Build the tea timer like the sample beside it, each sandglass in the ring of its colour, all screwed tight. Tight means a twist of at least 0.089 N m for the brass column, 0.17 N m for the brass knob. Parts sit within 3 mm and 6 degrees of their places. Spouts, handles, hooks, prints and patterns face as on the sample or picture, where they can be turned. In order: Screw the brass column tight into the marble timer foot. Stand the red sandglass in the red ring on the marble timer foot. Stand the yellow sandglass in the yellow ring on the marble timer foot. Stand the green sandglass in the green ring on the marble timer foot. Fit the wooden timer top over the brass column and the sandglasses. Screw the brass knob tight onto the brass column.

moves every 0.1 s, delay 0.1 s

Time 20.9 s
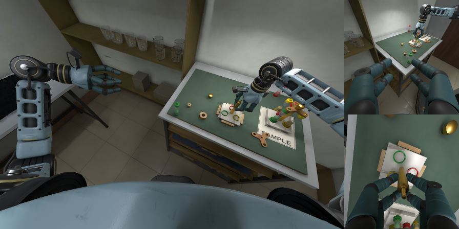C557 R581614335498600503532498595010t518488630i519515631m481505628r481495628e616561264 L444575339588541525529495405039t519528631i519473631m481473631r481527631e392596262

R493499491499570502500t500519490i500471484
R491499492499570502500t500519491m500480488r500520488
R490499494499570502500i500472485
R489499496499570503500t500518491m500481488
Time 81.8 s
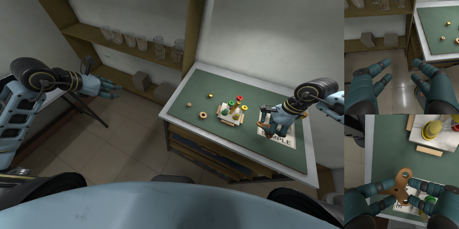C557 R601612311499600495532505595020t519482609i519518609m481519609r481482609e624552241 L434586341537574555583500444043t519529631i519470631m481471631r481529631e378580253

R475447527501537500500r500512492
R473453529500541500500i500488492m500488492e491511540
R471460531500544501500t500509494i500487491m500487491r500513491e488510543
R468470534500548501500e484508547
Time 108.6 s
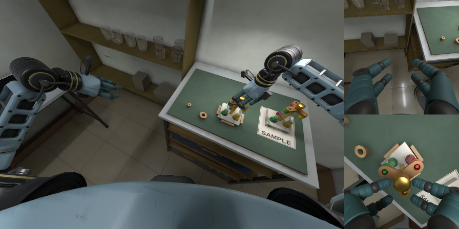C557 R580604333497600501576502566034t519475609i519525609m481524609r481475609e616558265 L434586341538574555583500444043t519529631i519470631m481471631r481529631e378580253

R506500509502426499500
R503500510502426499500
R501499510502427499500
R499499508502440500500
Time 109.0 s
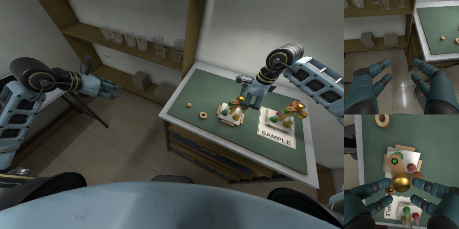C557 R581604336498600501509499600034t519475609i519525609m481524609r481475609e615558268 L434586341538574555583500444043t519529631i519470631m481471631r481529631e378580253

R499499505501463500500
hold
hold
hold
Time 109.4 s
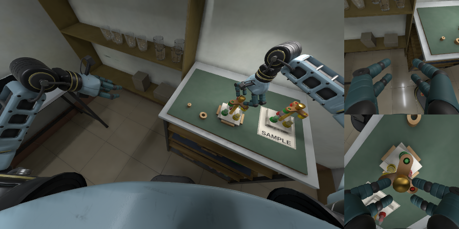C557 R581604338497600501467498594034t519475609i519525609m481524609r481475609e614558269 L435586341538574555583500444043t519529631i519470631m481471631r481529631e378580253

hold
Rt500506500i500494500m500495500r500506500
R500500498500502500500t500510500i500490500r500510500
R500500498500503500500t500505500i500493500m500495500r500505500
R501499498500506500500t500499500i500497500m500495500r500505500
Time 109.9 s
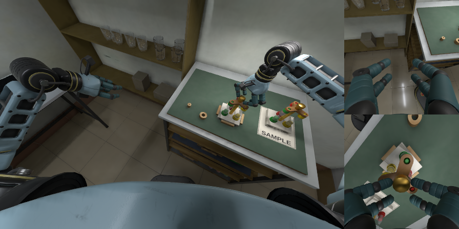C557 R581604338497600501468498595024t519481610i519520610m481521609r481481609e615558269 L435586341538574555583500444043t519529631i519470631m481471631r481529631e378580253

R501500497500510500500i500500499m500495500r500503500
R501500496500518500500t500508495i500489493m500491494r500509494
R501500493499536500500t500515490i500481485m500484487r500517486
R500499490499555500500t500518486i500476478m500481481r500520480
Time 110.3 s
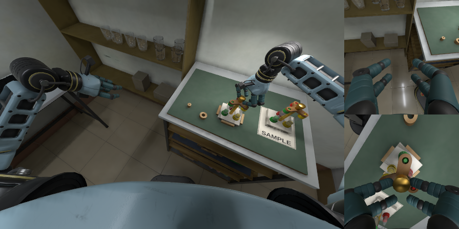C557 R581604337498600501489499599021t519481608i519519609m481511605r481490605e615558268 L435586341538574555583500444043t519529631i519470631m481471631r481529631e378580252

R498499488499567501500t500516488i500477480m500487488r500514488
R496499488499572501500t500515490i500478482m500493497r500507497e504498493
R494498488498574501500t500514491i500479484m500495498r500505499e502497497
R492498490498574501500t500513492i500480486m500496499r500504499
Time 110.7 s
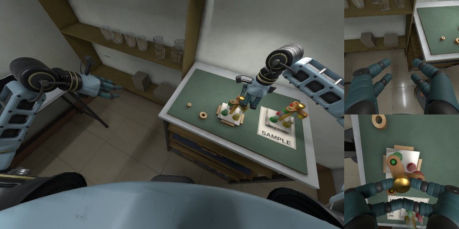C557 R580604334498600501565500576020t519482608i519519609m481506602r481496602e616558265 L434586341538574555583500444043t519529631i519470631m481471631r481529631e378581252

R490498492498574501500t500512493i500482488m500497499r500503499
R489499495499574501500i500483489m500498499r500502499
R488499497499574501500t500511494i500484490m500499499r500501499
R488499499499574501500t500510494i500485491m500499499r500501499
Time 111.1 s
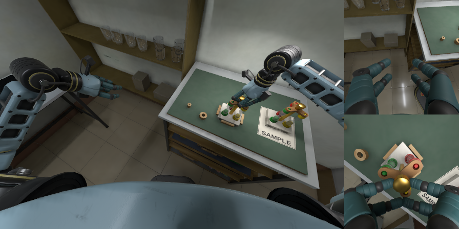C557 R576604332498600501600502499021t519482609i519519609m481507603r481495603e616559266 L435586341538574555583500444043t519529631i519470631m481471631r481529631e378581252

R488499502498574501500t500509495i500486492m500500499r500499500
R490499504498574501500i500487492m500501500
R491499506499574501500i500487493r500499501
R493499508499574501500
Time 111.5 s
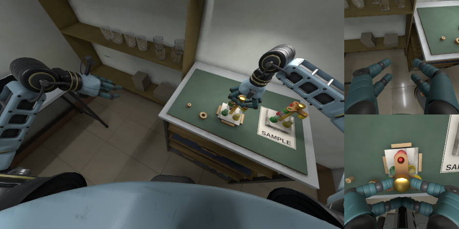C557 R573604333498600500571502430021t519482609i519519609m481508604r481494603e614560269 L434586341537574555583500444043t519529631i519470631m481471631r481529631e378581252

R495499509499574501500
R498499510499574501500m500499500r500501500
R500500510499574500500e494500509
R503500510499574500500
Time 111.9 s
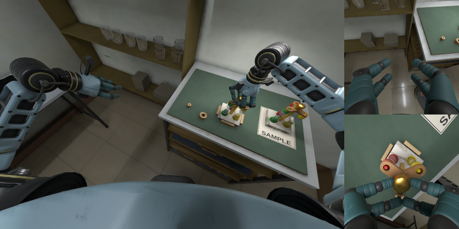C557 R572604337497600501492500400021t519482609i519519609m481508604r481494604e612561272 L434586341537574555583500444043t519529631i519470631m481471631r481529631e378581252

R505500509499575500500
R507500508499575501500
R509500506499574501500
R510500503499574501500t500508495i500488493m500501500r500499500
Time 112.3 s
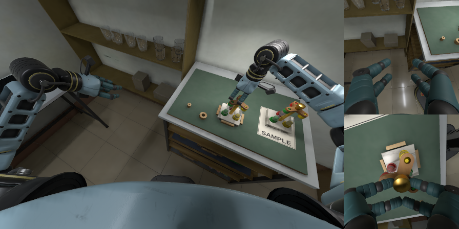C557 R574604341498600501412498452021t519482609i519519610m481508604r481494604e611562273 L434586341538574555583500444043t519529631i519470631m481471631r481529631e378581252

R511500501498574501500
R511500499498574501500
R511500496498574500500
R510500494499570500500t500509495i500486491m500499499r500502499
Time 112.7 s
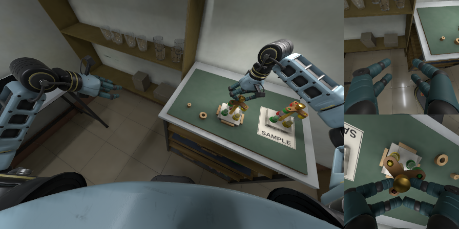C557 R578604341497600501403497526021t519482609i519519610m481509604r481493604e611563272 L434586341538574555583500444043t519529631i519470631m481471631r481529631e378581252

R507500495499550500500i500485491m500498499
R503500497500527500500
Ri500486491
hold
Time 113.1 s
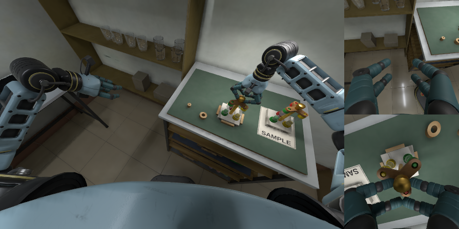C557 R580604340498600501431498572021t519482609i519519610m481508604r481494604e612563271 L434586341538574555583500444043t519529631i519470631m481471631r481529631e378581253

hold
Ri500487492m500500501r500499500
R500500499500499500500t500504498i500493496m500500501r500499500
Rt500499500i500499500m500500499r500501500
R500500500500497500500t500498500i500502500m500502500r500499500
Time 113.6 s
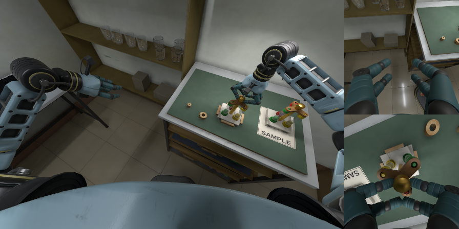C557 R580604340498600501431498572022t519481609i519520610m481508604r481493604e612563271 L434586341538574555583500444043t519529631i519470631m481471631r481529631e378580253

R500500500500496500500t500496500i500504500m500504500r500496500
R499500500500491500500t500493501i500507501m500512502r500486502
R498499500500484500500t500493502i500507501m500513504r500485504
R496499502501470500500t500497500i500502499m500511504r500487504
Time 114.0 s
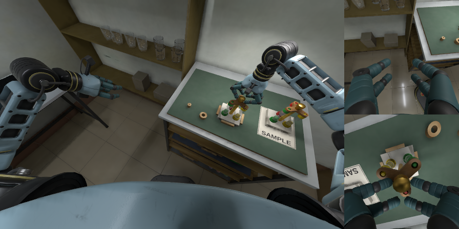C557 R580604340497600501424498565035t519474610i519525611m481517606r481484606e612563271 L434586341538574555583500444043t519529631i519470631m481471631r481529631e378580253

R493499502501452499500t500500499m500507503r500492503
R490499502502438499500t500501499m500504502r500495502
R488499501502430499500
R488499499502427500500m500502501
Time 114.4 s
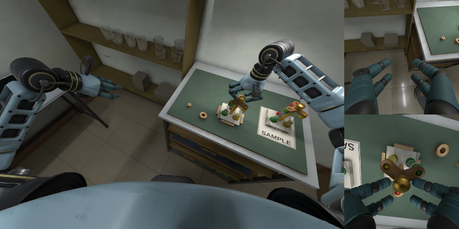C557 R577604341498600501400498507034t519475609i519525609m481524609r481476609e611563273 L435586341538574555583500444043t519529631i519470631m481471631r481529631e378580253

R489499496502427500500
R490500493502427499500
R491499491502427499500
R493499490502426499500
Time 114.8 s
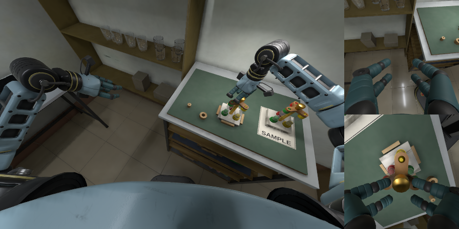C557 R573604340498600501430499428034t519475609i519525609m481525609r481476609e611562273 L435586341538574555583500444043t519529631i519470631m481471631r481529631e378581253

R495499488501426499500
R498500488501427499500
R500500487501427500500
R503500488502427500500
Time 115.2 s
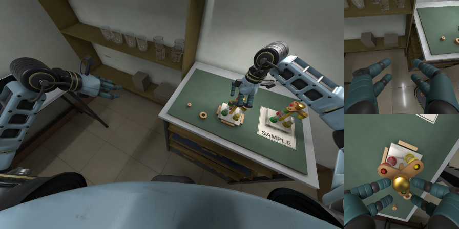C557 R572604336498600501521501402034t519475609i519525609m481525609r481476609e612561271 L435586341538574555583500444043t519529631i519470631m481471631r481529631e378581253

R505500488502427500500
R507500489502426500500e507492491
R509500491501426499500
R510499494502427499500
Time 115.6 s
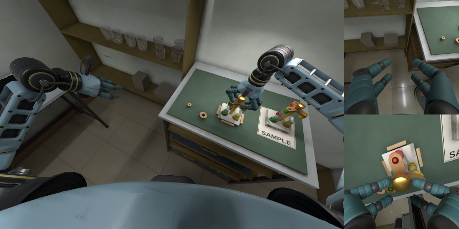C557 R574604333498600501583503444034t519475609i519525609m481525609r481476609e615559268 L435586341538574555583500444043t519529631i519470631m481471631r481529631e378581253

R511500496502427499500
R512500498502427500500
R512500500501426499500
R511499503501426499500
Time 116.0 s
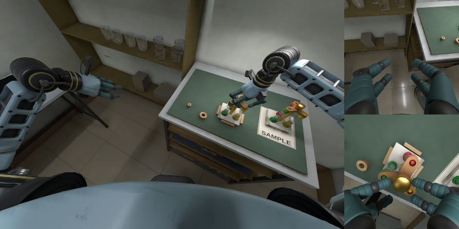C557 R578604332498600501593502538034t519475609i519525609m481525609r481476609e616558265 L434586341538574555583500444043t519529631i519470631m481471631r481529631e378581253

R510499506502427499500
R508499508502427500500
R506500509502427500500
R504500510502426499500
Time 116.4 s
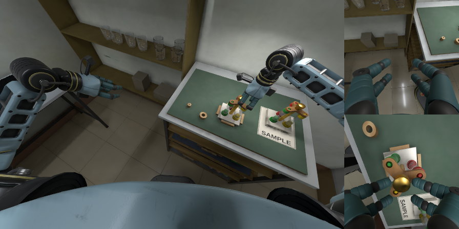C557 R581604335497600501542500591034t519475609i519525609m481525609r481476609e616558266 L434586341538574555583500444043t519529631i519470631m481471631r481529631e378580253

R501500511502426499500
R500499509502439499500
R499499505501463499500
hold
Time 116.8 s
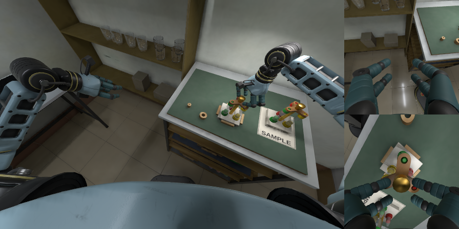C557 R581604338498600501471498596034t519475609i519525609m481525609r481476609e615558269 L435586341538574555583500444043t519529631i519470631m481471631r481529631e378580252

hold
R500499498500499500500
hold
hold
R500500499500501500500t500506500i500494500m500494500r500506500
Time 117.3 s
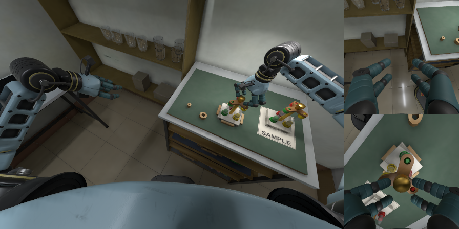C557 R581604338498600501467498594034t519475609i519525609m481525609r481476609e615558269 L435586341538574555583500444043t519529631i519470631m481471631r481529631e378581253

R500500499500502500500t500512500i500488500m500488500r500512500
R500500499500504500500i500488500m500488500r500512500
R500499498500506500500t500501498i500497498m500497498r500502498
R501500497500511500500t500506492i500488490m500492492r500507492
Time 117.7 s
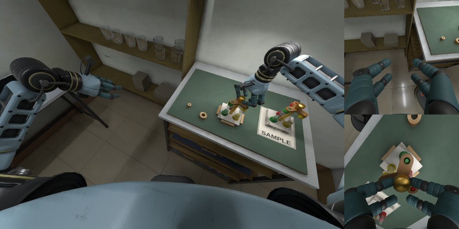C557 R581604338498600501472499596023t519480610i519520611m481515609r481485608e615558269 L435586341538574555583500444043t519529631i519470631m481471631r481529631e378581253

R501501497500518500500t500513487i500480481m500486485r500514486
R501500494499533500500t500515487i500478479m500483484r500517484
R500498490499549501500t500514489i500479482m500489491r500511491
R498498489499559501500t500517489i500477481m500492496r500508496e504496494
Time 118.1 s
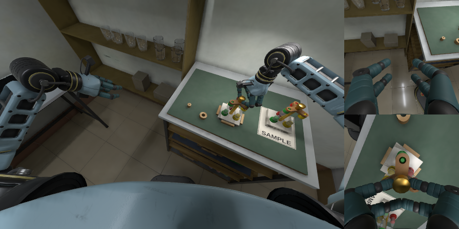C557 R581604336498600501513499599020t519482607i519518608m481505600r481495600e615558267 L434586341538574555583500444043t519529631i519470631m481471631r481529631e378580252

R496498489499564501500e504496494
R495498489499565501500e502497497
R493498490498565501500e501501498
R492498492498565501500i500477480m500492493r500508493
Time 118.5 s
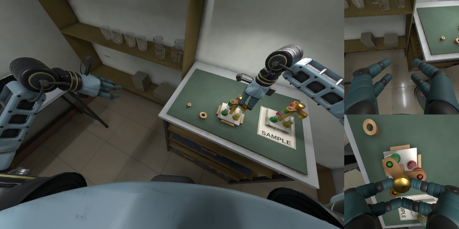C557 R579604333498600501578501562020t519482608i519519608m481505602r481495602e616558265 L434586341538574555583500444043t519529631i519470631m481471631r481529631e378580252

R491499494498565501500
R490499496499565501500
R489499497499565501500
R489499499499565501500
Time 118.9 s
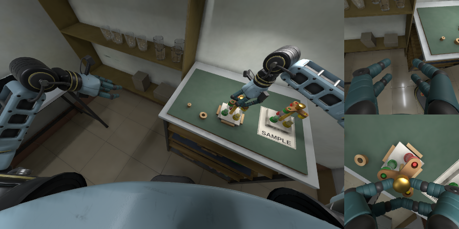C557 R577604332498600501600502500020t519482608i519519608m481505602r481495602e616558266 L435586341538574555583500444043t519529631i519470631m481471631r481529631e378580253

R490499501499564501500
R491498502499557501500
R493498503499548501500
R494498503499541501500
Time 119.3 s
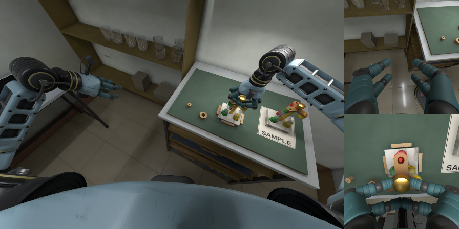C557 R573604333498600501577502436020t519482608i519519608m481505602r481495602e615560268 L434586341537574555583500444043t519529631i519470631m481471631r481529631e378580252

R496499503499537500500
R497499502500530500500
R497499502500522500500
R498499501500516500500
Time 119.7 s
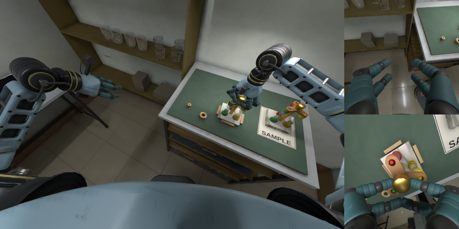C557 R572604335498600500546501411020t519482608i519519608m481505602r481495602e613560269 L434586341538574555583500444043t519529631i519470631m481471631r481529631e378580252

R499499500500513500500
R499499500500512500500
R499499500500512500500
R499499500501512500500
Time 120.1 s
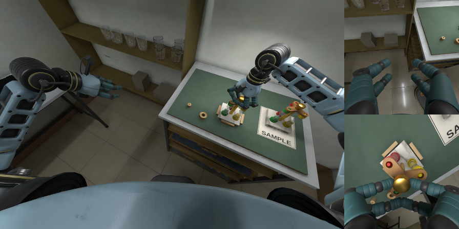C557 R572604335498600500532501405020t519482608i519519608m481505602r481495602e613561270 L434586341538574555583500444043t519529631i519470631m481471631r481529631e378580252

R499499501501513500500
R499498501500513500500
R499498501500513500500
R499499501500512500500
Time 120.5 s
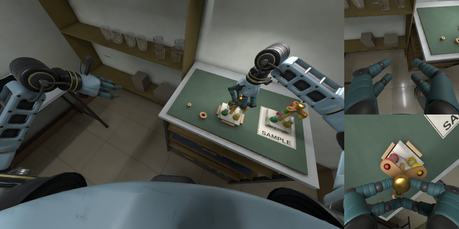C557 R572604336498600501517501402020t519482608i519519608m481505602r481495602e612561271 L434586341538574555583500444043t519529631i519470631m481471631r481529631e378580252

R499499501500514500500
R499498502500521500500
R500498503500529500500
R500499504500534500500
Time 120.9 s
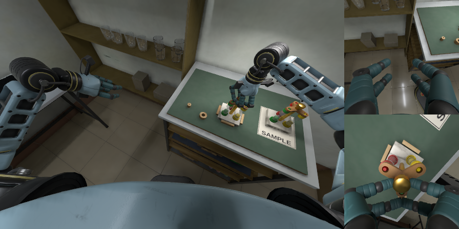C557 R572604337498600501491500400020t519482608i519519608m481505602r481495602e612561272 L434586341537574555583500444043t519529631i519470631m481471631r481529631e378580252

R501499505500537500500
R501498505500537500500
R502498504499538500500e498498503
R502498504499538501500
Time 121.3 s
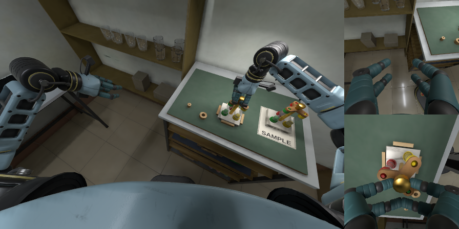C557 R572604339498600501449499414020t519482608i519519609m481505602r481495602e611562273 L434586341537574555583500444043t519529631i519470631m481471631r481529631e378581252

R503499504499538500500
R504498503500538500500
R504498503500537500500
R504499502499538500500
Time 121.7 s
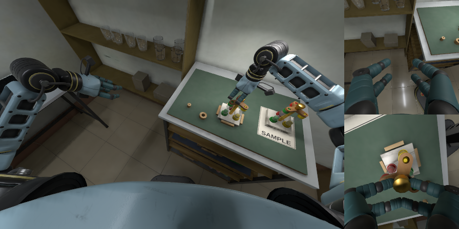C557 R574604341498600501420499440020t519482608i519519609m481505602r481495602e611562273 L434586341538574555583500444043t519529631i519470631m481471631r481529631e378581252

R505499502499538500500i500476479
R505499501499538500500
R505498500499538500500
R505499500499538501500
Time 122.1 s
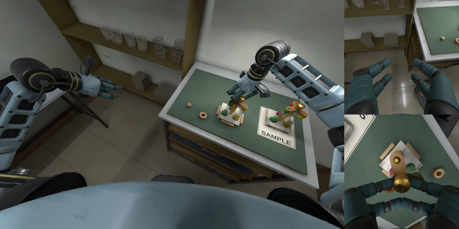C557 R576604341498600501401498486020t519482608i519519609m481505602r481495602e611562273 L434586341538574555583500444043t519529631i519470631m481471631r481529631e378581252

R505499499499536501500
R504499499499530500500
R503498499500522500500
R498499499500491500500
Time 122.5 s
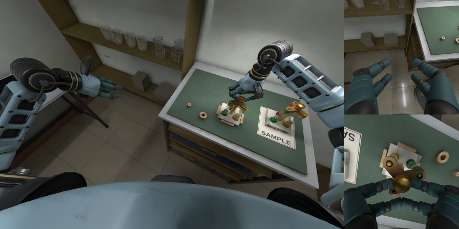C557 R577604341497600501402497518020t519482608i519519609m481505602r481495602e611563273 L434586341537574555583500444043t519529631i519470631m481471631r481529631e378581252

hold
hold
hold
hold
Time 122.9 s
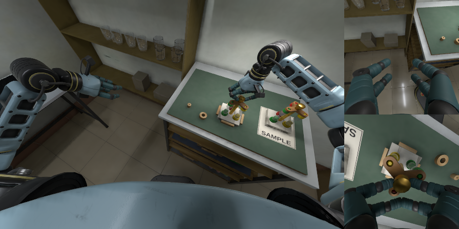C557 R577604341497600501400497503020t519482608i519519609m481505602r481495602e611563273 L434586341537574555583500444043t519529631i519470631m481471631r481529631e378581252

R500499499500506500500
R501499499500511500500
R502499498500515500500
R502499498500515500500
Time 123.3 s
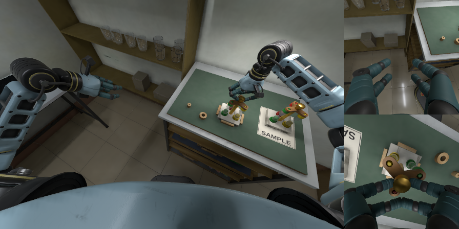C557 R577604341497600501401497513020t519482608i519519609m481505602r481495602e611563273 L434586341537574555583500444043t519529631i519470631m481471631r481529631e378581252

R501499499500511500500
hold
Rt500516489i500476477
hold
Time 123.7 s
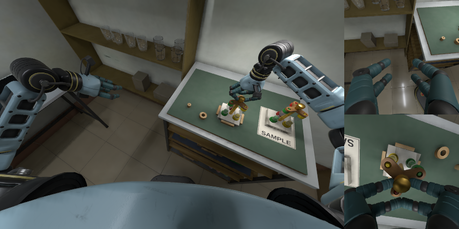C557 R577604341497600501402497521020t518482608i519519609m481505602r481495602e611563273 L434586341538574555583500444043t519529631i519470631m481471631r481529631e378581252

hold
Rt500509495i500486490m500496497r500504497
Rt500501500i500500501m500501500r500501500
Rt500498500i500502500m500502500r500498500
Rt500496500i500504500m500504500r500496500
Rt500492502i500507501m500513503r500486503
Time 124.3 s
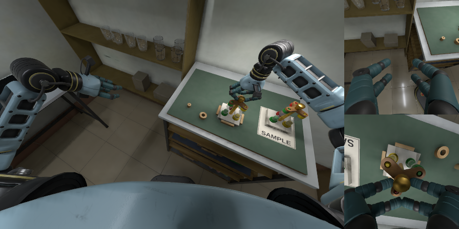C557 R577604341497600501403497522027t518478609i519522610m481508603r481492603e611563273 L434586341538574555583500444043t519529631i519470631m481471631r481529631e378581252

Rt500492503i500508502m500515506r500484506
Ri500504501m500514506r500485506
Rt500499500i500501500m500510505
Rt500501499r500495503
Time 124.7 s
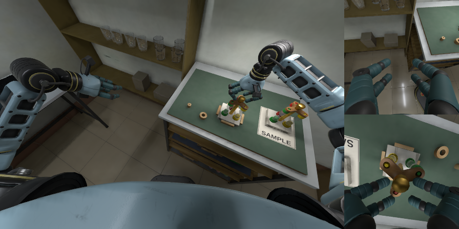C557 R577604341497600501403497522038t518473612i519527611m481522609r481477609e611563273 L435586341538574555583500444043t519529631i519470631m481471631r481529631e378581252

Rr500497502
Rm500502501
hold
R500497498
R500493498
R502485498
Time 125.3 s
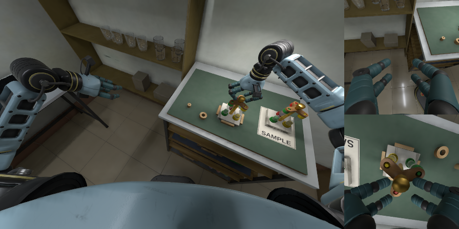C557 R577604341497600501403497522036t518474611i519526611m481526610r481474610e611563272 L435586341538574555583500444043t519529631i519470631m481471631r481529631e378581252

R503475497501498500500
R508466493502496499500
R513461488503492499500
R521464483505488498500
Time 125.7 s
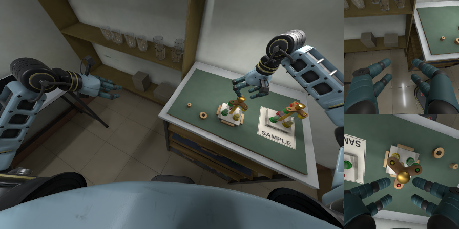C557 R580594340498600503402498518036t518474611i519526611m481526610r481474610e613559271 L435586341538574555583500444043t519529631i519470631m481471631r481529631e378581252

R528472478507485497500
R533481474508482496500
R536489472508481495500
R537492471508480495500
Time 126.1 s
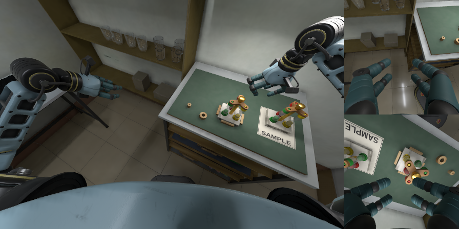C557 R590586332501599512400501498036t518474611i519526611m481526610r481474610e620555259 L434586341538574555583500444043t519529631i519470631m481471631r481529631e378581252

R537494471508480494500
R535494472507481494500
R532495474506482494500
R526496479505486495500
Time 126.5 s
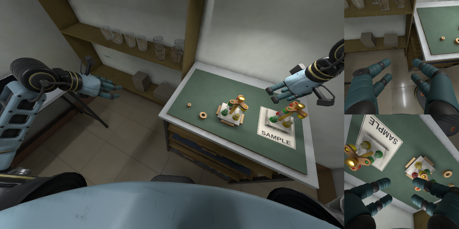C557 R602584323504598522403509476036t518474611i519526611m481526610r481474610e624548241 L434586341538574555583500444043t519529631i519470631m481471631r481529631e378581253

R519497485504490496500
R511498490503494497500
hold
hold
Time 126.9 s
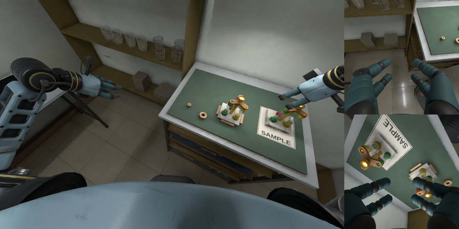C557 R607583319505596526407514467036t518474611i519526611m481526610r481474610e624544232 L434586341538574555583500444043t519529631i519470631m481471631r481529631e378581253

hold
hold
hold
hold
